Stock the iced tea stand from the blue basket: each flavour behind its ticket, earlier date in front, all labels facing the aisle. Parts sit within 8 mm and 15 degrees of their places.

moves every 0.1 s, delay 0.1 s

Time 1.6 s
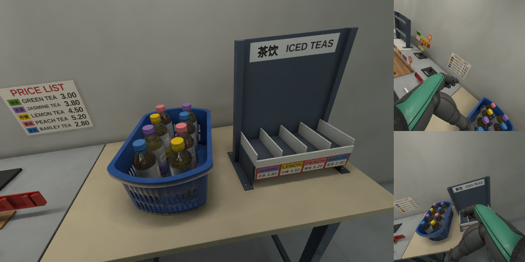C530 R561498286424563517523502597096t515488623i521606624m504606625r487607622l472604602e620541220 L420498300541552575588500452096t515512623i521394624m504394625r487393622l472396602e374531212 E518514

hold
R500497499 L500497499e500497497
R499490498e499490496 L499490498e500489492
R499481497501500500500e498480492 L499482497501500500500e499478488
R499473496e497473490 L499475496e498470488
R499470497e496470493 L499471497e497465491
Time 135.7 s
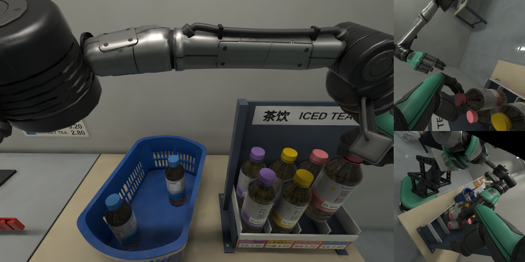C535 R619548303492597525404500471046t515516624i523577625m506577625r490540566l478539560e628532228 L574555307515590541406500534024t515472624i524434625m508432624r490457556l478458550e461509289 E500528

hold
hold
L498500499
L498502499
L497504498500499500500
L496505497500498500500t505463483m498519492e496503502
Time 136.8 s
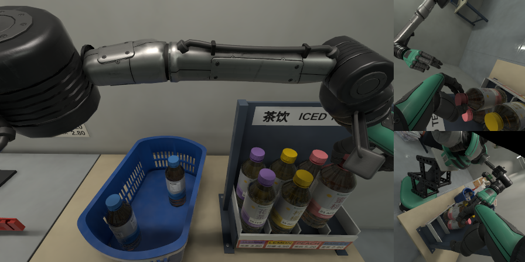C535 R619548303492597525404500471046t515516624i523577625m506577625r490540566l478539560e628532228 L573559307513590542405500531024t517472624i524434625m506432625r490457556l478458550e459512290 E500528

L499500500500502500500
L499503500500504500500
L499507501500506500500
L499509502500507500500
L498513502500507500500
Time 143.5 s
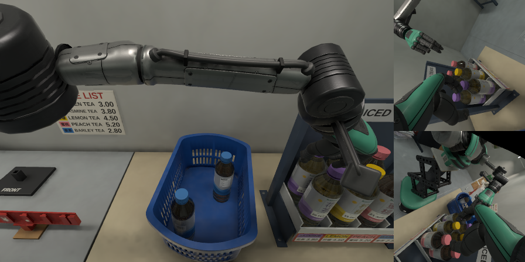C535 R619548303492597525404500471046t515516624i523577625m506577625r490540566l478539560e628532228 L561562312500590543400500502045t515483624i524423626m506423625r490459566l479461559e453511291 E500528

L473506524500468499500
L473506524499468499500
L474507525499468500500
L474507525499468500500e507494496
L474507525500469500500e508496497
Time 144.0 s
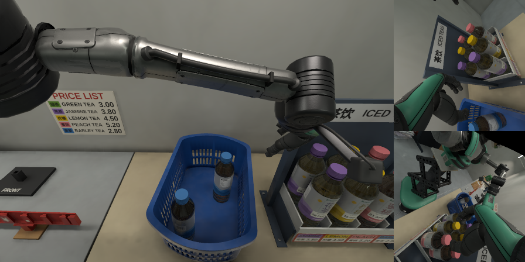C535 R619548304492597525404500471046t515516624i523577625m506577625r490540566l478539560e628532228 L547566325478591536415500448045t515483624i524423626m506423625r490459566l479461559e451505289 E500528

L473507525500469500500e505510504
L472507526500468500500e503527511
L472508526500468500500e504535513
L472509526500469501500e507537511
L475510523500472501500e507534508
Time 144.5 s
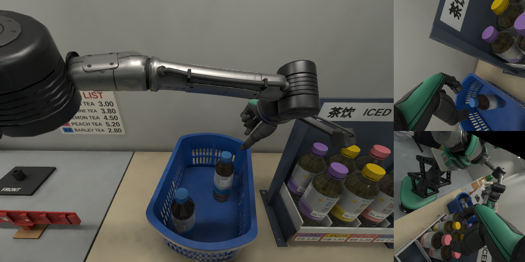C535 R619548303492597525404500471046t515516624i523577625m506577625r490540566l478539560e628532228 L532569337463591519456500410045t515483624i524423626m506423625r490459566l479461559e454513292 E500528

L478515520500475500500e507533506
L483520515500481500500e506529504
L489526509500488500500
L495525504500495501500
L498520502e501514501
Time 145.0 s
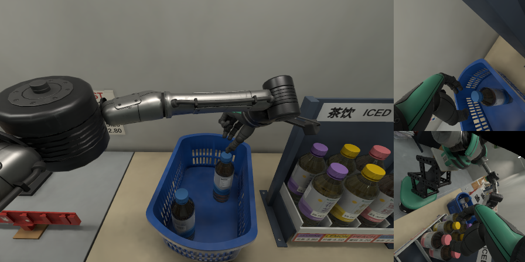C535 R619548303492597525404500471046t515516624i523577625m506577625r490540566l478539560e628532228 L523579345459591505489500401045t515483624i524423626m506423625r490459566l479461559e456528295 E500528

L500511500500500500500e500511501
L500504499
hold
hold
L502510503
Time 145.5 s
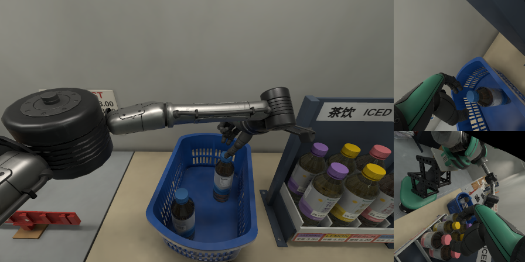C535 R619548303492597525404500471046t515516624i523577625m506577625r490540566l478539560e628532228 L523582345459591504489500401045t515483624i524423626m506423625r490459566l479461559e457532295 E500528

L504520505m500501500
L504525503t500495499i500503499m500503499e506518499
L502521501t500498500i500503500m500503500e502519499
L500515500t500493500i500508500m500507500e500514499
L499509500t500490500i500511500m500511500
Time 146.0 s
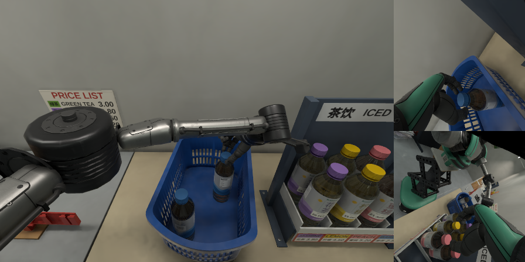C535 R619548303492597525404500471046t515516624i523577625m506577625r490540566l478539560e628532228 L524592346459591504489500401040t515480624i524425625m506426625r490459566l479461559e459538294 E500528

Lt500490500i500511500m500511500
Lt500495500i500505500m500505500
Lt501492498i499504499m500504498
Lt502474491i498511496m500511494r500500497l500500498
Lt505460481i497520492m499519490
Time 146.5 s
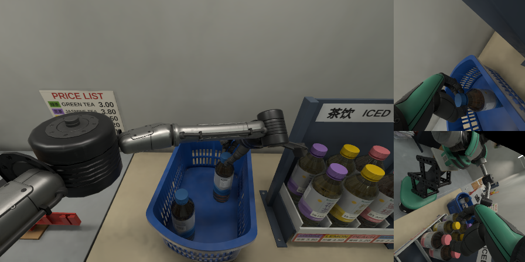C535 R619548304492597525404500471046t515516624i523577625m506577625r490540566l478539560e628532228 L524594347459591505489500401027t515475624i524433626m506433626r490459566l479461559e459540295 E500528

Lt505459480i497522491m499521490r500500497l501500497
Lt505459480i497524491m499523490r500500497
Lr500500497l501499498
Lt504460481l500500498
L500497500t504462482i498522492m499521490r500500497l500500498
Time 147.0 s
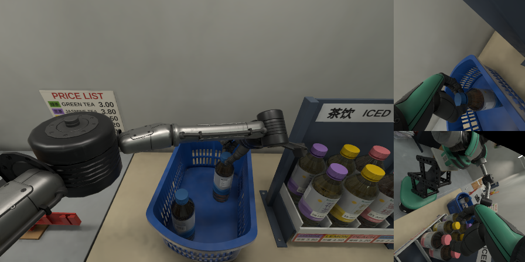C535 R619548304492597525404500471046t515516624i523577625m506577625r490540566l478539560e628532228 L524594346459591505489500401024t516472624i523433625m507433625r490460561l479460555e459540295 E500528

L500492500t503464484i498521493m498520491l500500498
L500482500t503466486i497519494m498518492r500499497l500499498
L500469499t502468487i496518494l500499498
L500457499t502470488i497517494m500516493r500499498
L501446499t502471489l500499499
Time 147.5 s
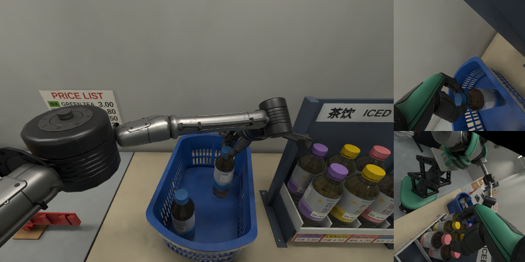C535 R619548303492597525404500471046t515516624i523577625m506577625r490540566l478539560e628532228 L524586346459591504489500401024t516473624i523433625m506434625r490459558l479459552e458538294 E500528

L501436499i498517495m500515494r499499499l500499499e501466497
L501431499t501472490i498516495e505455494
L500429499r499499499e506450490
L499430498500501500500e505450486
L497435493500505500500t501473490i497515495m499514494r500499499e496457486
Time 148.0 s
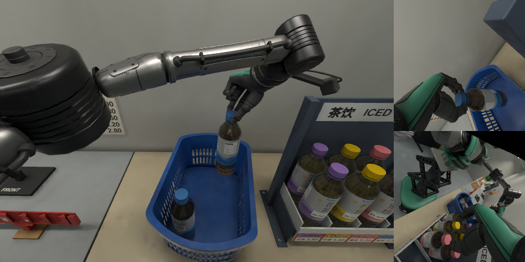C535 R619548303492597525404500471046t515516624i523577625m506577625r490540566l478539560e628532228 L524553346459591505489500401025t516473624i525434625m507434625r490458556l478458551e460519292 E500528

L494441489500510500500e487461487
L490451483500515500500e473468489
L486456478500521500500t502472490m499515494e462475492
L482464471500527500500t502471489i498516495e452486496
L479469467500531500500e445494496
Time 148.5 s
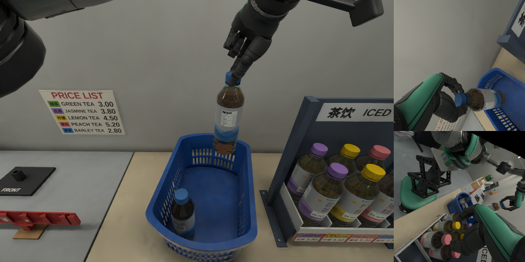C535 R619548303492597525404500471046t515516624i523577625m506577625r490540566l478539560e628532228 L520527339461591515464500407025t516473624i524434625m506434625r490457556l478458551e450501286 E500528

L478472465500534500500e445500495
L477473464499534500500e448506494
L477474463499534500500e453509493
L476476462499533500500e458511492
L475477459500530500500e461511490
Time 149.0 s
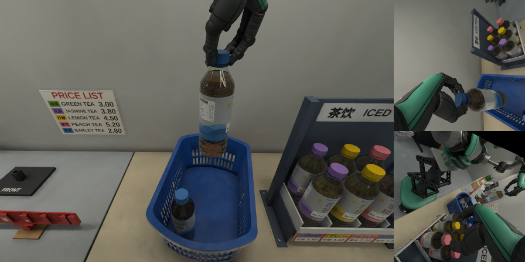C535 R619548303492597525404500471046t515516624i523577625m506577625r490540566l478539560e628532228 L509514322476591535418500443025t516473624i524434625m506434625r490457556l478458551e424501284 E500528

L473478455499528500500e466512490
L472479450499526500500e468512489
L470482447499523500500e470509486
L468484444499521500500
L468484443499519500500
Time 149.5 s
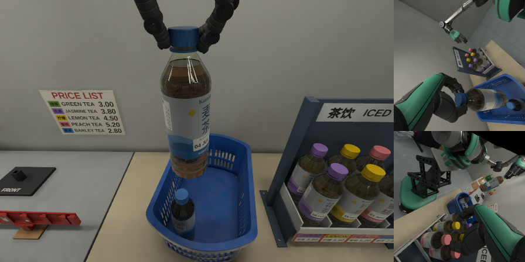C535 R619548303492597525404500471046t515516624i523577625m506577625r490540566l478539560e628532228 L495504298494590542401500486025t516473624i524434625m506434625r490457556l478458551e406506277 E500528

L472486448498517500500
L477489457498514501500t501472490i497515495
L482491468498510501500
L487493477499507500500
L494495488499504500500
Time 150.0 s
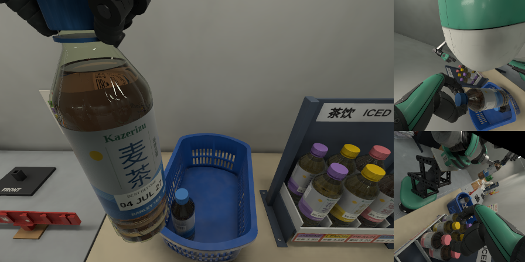C535 R619548303492597525404500471046t515516624i523577625m506577625r490540566l478539560e628532228 L483499275504591542401500511025t516473624i523434625m506434626r490457556l478458551e397509271 E500528

L498498496
hold
hold
L500498500
hold
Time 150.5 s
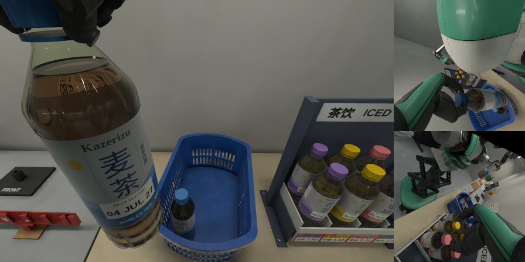C535 R619548303492597525404500471046t515516624i523577625m506577625r490540566l478539560e628532228 L482498273505591541401500514025t516473624i523434625m506434625r490457556l478458551e396510271 E500528

R494495500500502500500 L495499499
R484487500501506500500 L486500499e488507492
R470476501501511500500 L474503499e480514486
R456465502501515500500 L461505498e474519479
R448459503502518500500 L449507497e467526469
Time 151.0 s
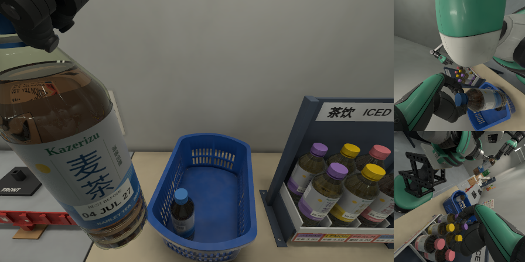C535 R611541304495596526402500481046t515516624i523577625m506577625r490540566l478539560e628531226 L475499273506591541401500513025t516473624i523434625m506434625r490457556l478458551e391512268 E500528

R446457503503519500500 L439508497
R446458502502520500500 L438510497
R447458503502520500500 L445508498
R448459505502520500500e490504551 L456506499
R449459505503520500500 L468503499
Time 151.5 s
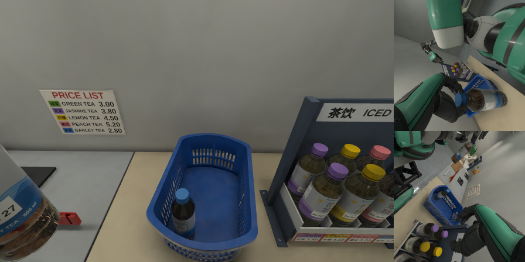C535 R584519306506595530401501516046t515516624i523577625m506577625r490540566l478539560e627534237 L446504273506591541401500513025t516473624i523434625m506434626r490457556l478458551e376527247 E500528

R448462504503520500500 L480501499
R448470504502521500500 L491500499
R449486505502523500500e483476528
R450506505502526500500e487480517
R452526504502528500500e488488515 Le501500501
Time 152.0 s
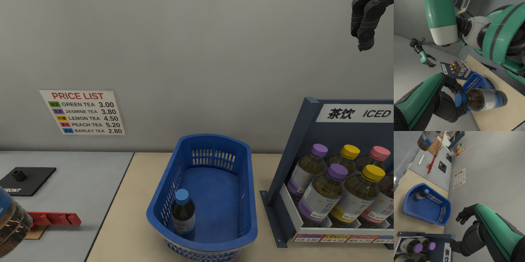C535 R557505308518594529414501551046t515516624i523577625m506577625r490540566l478539560e617526262 L439506273506591541401500513025t516473624i523434625m506434626r490457556l478458551e373529236 E500528

R452541504502530499500e485490517
R452548506501531499500e482486519
R452548506501531499500e476475520
R452549505501531499500e468466521
R452548504501531499500e457458521
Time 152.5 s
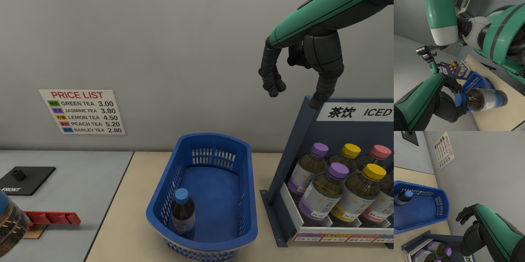C535 R532526310534593517452501588046t515516624i523577625m506577625r490540566l478539560e608517270 L439505272505591541401500513025t516473624i523434625m506434626r490457556l478458551e373529236 E500528

R453548505501531499500e445455520
R453548506501531499500e433458519
R453548507500531499500e424474522
R453549506500531498500e421495525
R455549506500530498500
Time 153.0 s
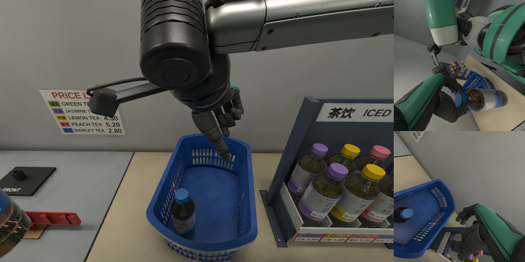C535 R508552312541591498505501600046t515516624i523577625m506577625r490540566l478539560e577498282 L439506272505591541401500513025t516473624i523434625m506434626r490457556l478458551e373529236 E500528

R458548505500528498500
R465547504500523499500
R475545502500516500500e463540514
R486538501501509500500e481542512
R495530500e494536510 Lt500471490
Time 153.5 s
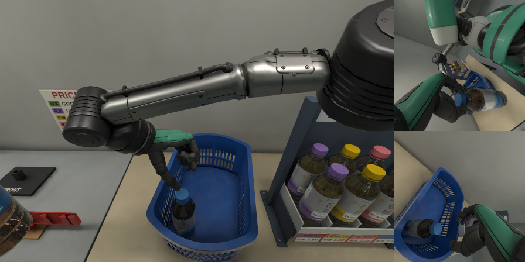C535 R490576314539590481544500590046t515516624i523577625m506577625r490540566l478539560e545510291 L439506272505591541401500513025t516473624i523434625m506434626r490457556l478458551e373529236 E500528

R500518500e500523506
R501507500500500501500
hold
hold
hold
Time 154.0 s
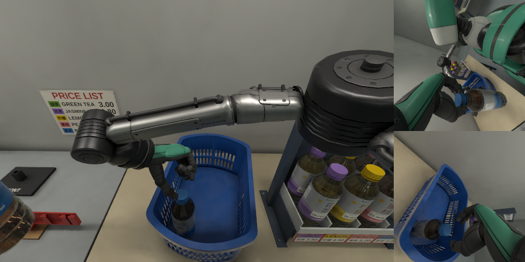C535 R489583314538590481546500589046t515516624i523577625m506577625r490540566l478539560e544521294 L439506273505591541401500513025t514474624i523434625m506434626r490457556l478458551e373529236 E500528

hold
Lt502472490
L501499499
R501500500
hold
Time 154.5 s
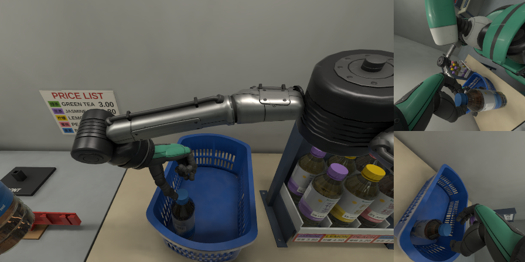C535 R489583314538590481546500589046t515516624i523577625m506577625r490540566l478539560e544521294 L439506273505591541401500513025t514474624i523434625m506434626r490457556l478458551e373529235 E500528

hold
R501499499
R500501499
R498510500e497511502
R496520501t500501500e495517502
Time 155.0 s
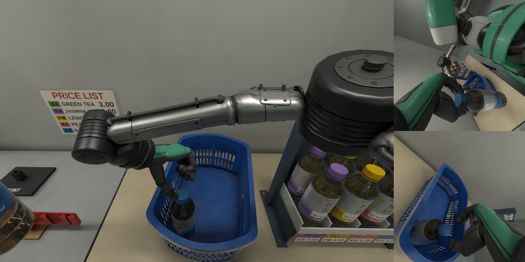C535 R489583314538591481546500589046t515516624i523577625m506577625r490540566l478539560e544521294 L439506272505591541401500513025t515474624i523434625m506434626r490457556l478458551e373529235 E500528

R497523500t501506500i500497500m500497500r500501499l501500499e495519502 Le501501501
R498519500t500503500i500498500m500498500r500501500l501500500e497517502
R500515499t500507500i500492500m500493500
R501508500t500510500i500488500m500489500
R501504500t500504500i500496500m500496500
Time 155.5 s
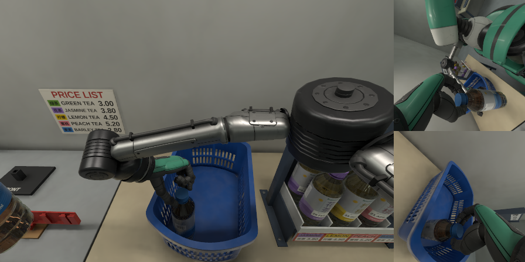C535 R488592314538590480545500589036t515522624i524572626m506573625r490541566l479539560e542529295 L439505272505591541401500513025t515474624i523434625m506434626r490457556l478458551e373529236 E500528

Rt501516496i499493498m500493497r500500498l500500498
Rt503532488i498487495m499487494r500500497
Rt505543479i498479492m499480491l500500497
Rt505540481r500500497 Lt503471489
Rt505541480i497478492m499479491r500500497l501500498
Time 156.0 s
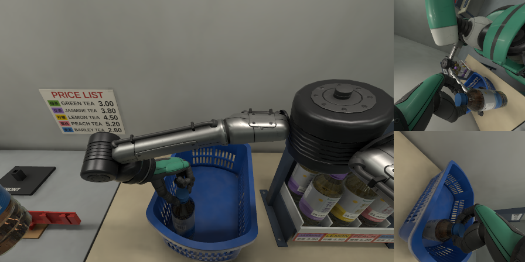C535 R488593314538591481545500589024t515528624i524567625m506568624r490540563l479540557e542530295 L439505272505591541401500513025t515474624i523434625m506434626r490457556l478458551e373529236 E500528

Rl501501498
Rt506540480r500500497l501501498
R500499500l500500498
R500496500
R500491500r500501497l500500498
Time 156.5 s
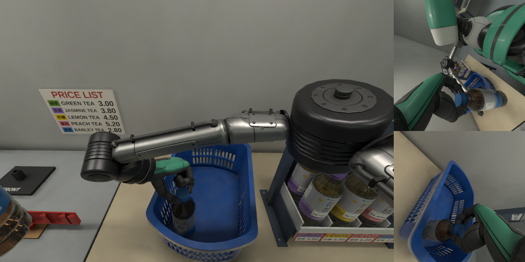C535 R488593314538591480545500589024t514529624i523567625m504568625r490540560l479540554e542530295 L439505272505591541401500513025t515473624i523434625m506434626r490457556l478458551e373529236 E500528

R501481500e500486498
R500471499e500476497 Le498499497
R499457498t503539481r499501498l500501499e499466494
R499448498e500460491 Le501500502
R500437500e500452486
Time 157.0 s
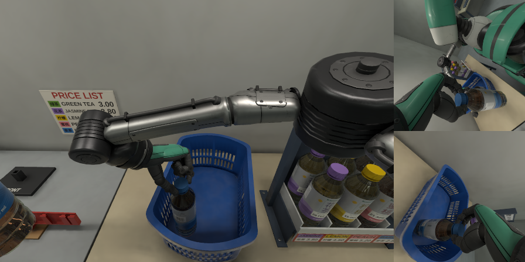C535 R488580314538591481546500589024t516528624i523567625m504567625r490542557l479541552e543522294 L439506272505591541401500513025t515473624i523434625m506434626r490457556l478458551e373529235 E500528

R500434500t502538482i498479493m501481492r500502499l500501499e500450481
R500431499e498449476
R501431498500499500500e499453474
R506434498500495500500e506459474 Le499501502
R513440498500491500500t502536483i498480493m501481491e515460472
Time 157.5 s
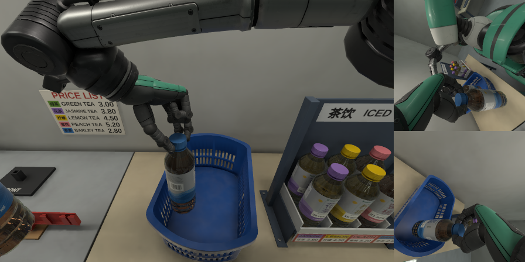C535 R489547314538591481545500589024t515529624i523567625m504568625r490543556l478542551e543497284 L439506272506591541401500513025t515473624i523434625m506434626r490457556l478458551e373529235 E500528

R523447498500485500500t502536484e527461469 Le500502503
R531451498500480500500i498481494m501481492e541468471
R540458497500474500500t502535485m500482492e558482478
R546461496500469500500e570494481
R548463493500466500500t503533485i497483494e575503480
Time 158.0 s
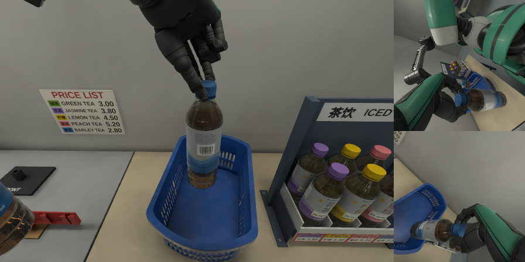C535 R504522314543590495512500599024t514528624i525566625m507568625r490543556l478542551e560480270 L439506272506591541401500513025t515473624i523434625m506434626r490457556l478458551e373529236 E500528

R546465488500466500500t503533487i497484495m499483493 L501498499
R543464481500466501500t503532487i497485495
R541464476500466501500m499484493
R539464471500466500500t504531487
R536465468500467500500
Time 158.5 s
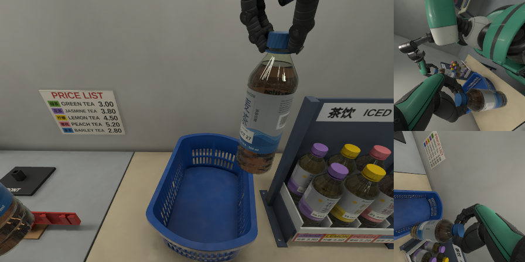C535 R526504307537590520453500588024t514528624i525566625m507568625r490543556l478542551e596487260 L439506272506591541401500513025t515473624i523434625m506434626r490457556l478458551e373529236 E500528

R531469469500470500500
R525474474499475500500t504533487i497484495m499483493
R518480481499481500500
R513485487499487500500t504534486 Lt501471489m500515493
R507491493499493500500
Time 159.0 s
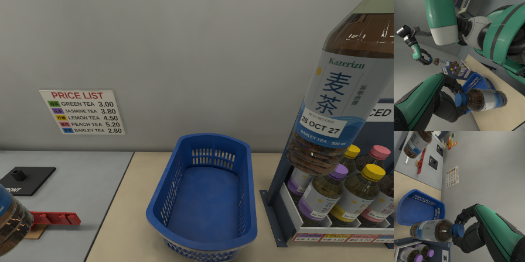C535 R539491294525590535419499559025t514528624i524566625m507568625r490543556l478542551e612499251 L439506272505591541401500513025t515473624i523434625m506434626r490457556l478458551e373529236 E500528

hold
Rt504533486
R499498499
hold
hold
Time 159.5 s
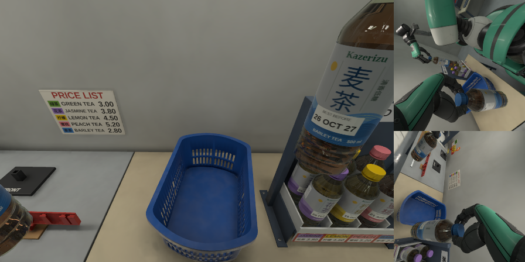C535 R540490293524591535417500556025t514528624i524567625m507568625r490543556l478542551e613500250 L439506272505591541401500513025t515473624i523434625m506434625r490457556l478458551e373529236 E500528

hold
R499498498t505532487
hold
hold
hold
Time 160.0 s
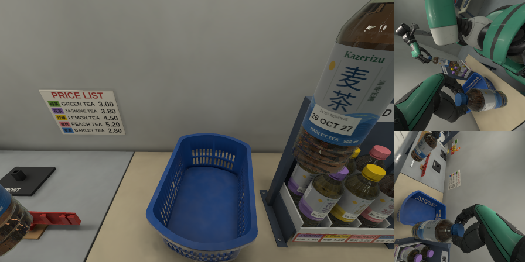C535 R540490293524591535417500556025t516528624i524567625m507568625r490543556l478542551e613499250 L439506272505591541401500513025t515473624i523434625m506434625r490457556l478458551e373529236 E500528

hold
B500495500
B501486500
B501476500
B502466500
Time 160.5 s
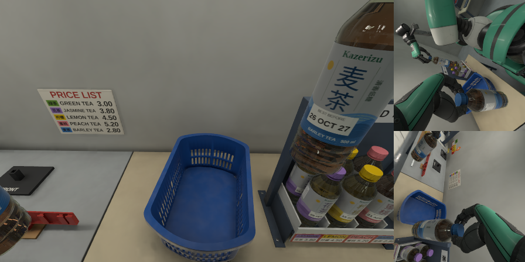C535 R540490293524590535417500556025t516528624i524567625m507568625r490543556l478542551e613499250 L439506272506591541401500513025t515473624i523434625m507434625r490457556l478458551e373529236 E500528

B502457500
B503449500
B502444500
B503441499
B503439499
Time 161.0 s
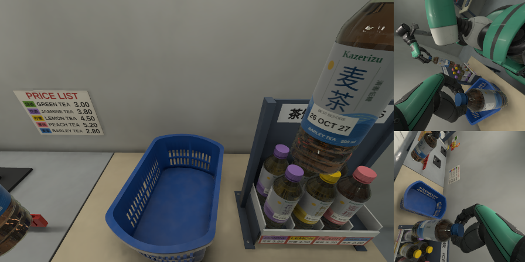C535 R540490293524591535417500556025t516528624i524567625m507567625r490543556l478542551e610499250 L439506272506591541401500513025t515473624i523434625m507434625r490457556l478458551e370529236 E500528

B503438500
B503438500
B503441500
R500498499 B503446500
B502452500
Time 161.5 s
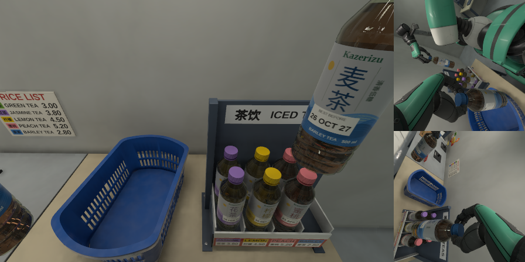C535 R540490293523591535417500556025t516528624i524567625m507568625r490543556l478542551e609499250 L439505272505591541401500513025t515473624i523434625m507434625r490457556l478458551e369529236 E500528

B502460500
B501469500
B501479500
B501488500
Rt502532487m499484493 Lt503470489
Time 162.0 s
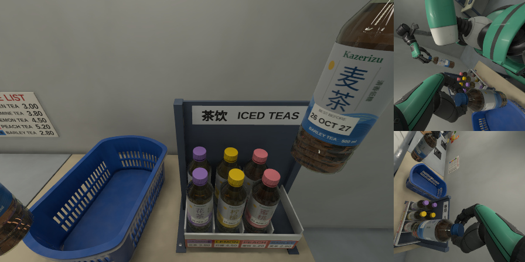C535 R540490293523591535417500556025t516528624i524567625m507567625r490543556l478542551e611499250 L439505272505591541401500513025t515473624i523434625m507434625r490457556l478458551e371529236 E500528

hold
hold
hold
hold
hold
